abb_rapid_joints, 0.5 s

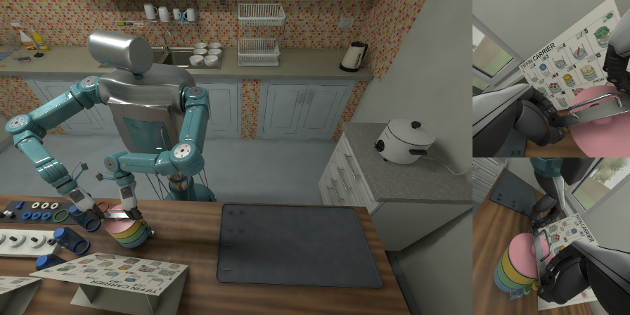R joints 81 40 -88 103 76 -49 5, 478 -84 210, -1 0 -100, 52 86 -1, 33, tips 15 23 125, 21 71 125, 4 71 125. L joints 90 16 -102 108 54 -102 128, 448 69 212, -1 -1 -100, -82 -58 1, 30, tips 16 -24 124, 21 -69 125, 4 -69 126. Torso joints 391. Base. Camera 773 548 991, -66 -13 -74, -19 98 0
T_ROB_R: MoveAbsJ [80.6,40.4,-88.5,102.7,76.0,-48.7,5.0], vmax, fine, tool0;
T_ROB_R: g_MoveTo 32.7;
T_ROB_R: Set_thumb [15.1,23.0,124.6];
T_ROB_R: Set_index [20.9,70.7,125.5];
T_ROB_R: Set_middle [4.2,70.7,125.2];
T_ROB_L: MoveAbsJ [90.0,16.1,-101.7,108.0,53.7,-101.7,128.0], vmax, fine, tool0;
T_ROB_L: g_MoveTo 30.2;
T_ROB_L: Set_thumb [15.9,-24.1,124.4];
T_ROB_L: Set_index [21.1,-69.3,125.4];
T_ROB_L: Set_middle [4.1,-69.3,125.7];
Set_torso [391.0];
Set_base [0.0,0.0,0.0];

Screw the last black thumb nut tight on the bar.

T_ROB_R: MoveAbsJ [80.8,38.9,-87.6,96.6,90.2,-49.8,-18.1], vmax, fine, tool0;
T_ROB_R: g_MoveTo 32.9;
T_ROB_R: Set_thumb [15.3,23.1,124.6];
T_ROB_R: Set_index [20.9,70.3,125.4];
T_ROB_L: MoveAbsJ [92.1,11.5,-103.8,101.9,61.2,-104.6,138.7], vmax, fine, tool0;
T_ROB_L: g_MoveTo 31.9;
T_ROB_L: Set_thumb [14.9,-23.1,124.4];
T_ROB_L: Set_index [21.1,-70.3,125.4];
T_ROB_L: Set_middle [4.1,-69.2,125.7];
Set_base [0.0,0.1,0.0];
